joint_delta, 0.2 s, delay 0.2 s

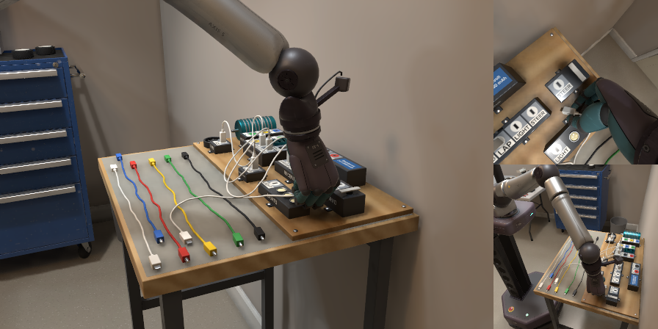R joints 8 69 -26 64 40 45 34, 657 -177 850, 2 59 -81, 28 -78 -57, 3, tips 15 34 125, 16 60 126, 7 43 74, -10 40 66, -22 39 60. Torso joints 751. Base. Camera 265 -842 1190, 36 87 -34, 92 -39 -2

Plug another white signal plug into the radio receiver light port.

R500500500500500500500498t503523491i504478491m500500495r500500495l501501497 B500500500
